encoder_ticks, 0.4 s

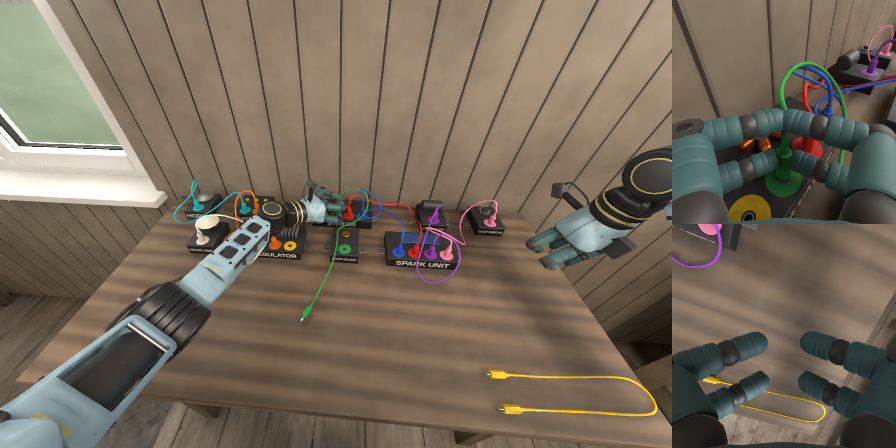R joints 49 67 -31 102 78 -103 95, 482 -378 145, 16 7 -98, 34 -94 -1, 22, tips 19 -19 109, 19 19 109, -19 19 109, -19 -20 109. L joints 52 13 -41 45 114 -34 9, 726 37 72, 62 -76 -19, -78 -63 -1, 0, tips 19 4 107, 19 -6 107, -19 -11 107, -19 11 106. Torso joints 641. Base. Camera 135 5 528, 73 6 -68, 8 -100 0
2611,2812,1695,3207,2939,880,3123,22,19,-19,109,19,19,109,-19,19,109,-19,-20,109,2635,2193,1587,2561,3346,1658,2148,0,19,4,107,19,-6,107,-19,-11,107,-19,11,106,641,0,0,2048

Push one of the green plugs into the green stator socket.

2617,2805,1691,3199,2935,876,3121,22,19,-19,109,19,19,109,-19,19,109,-19,-19,110,2622,2183,1605,2537,3357,1647,2111,0,19,-10,94,19,14,85,-19,10,86,-19,-9,87,640,0,0,2048
